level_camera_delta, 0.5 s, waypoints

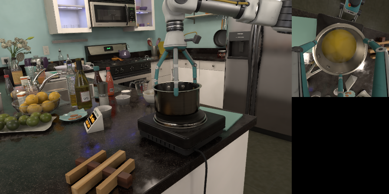R 99 192 737, -2 99 -14, -92 -7 -39, 155, tips 0 -83 199, 75 45 199, -70 41 201. Base. Camera 371, -2 28 96, 100 5 0

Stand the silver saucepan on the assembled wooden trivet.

R500488499500500500485t500540503i450465502m548475501 B500500500
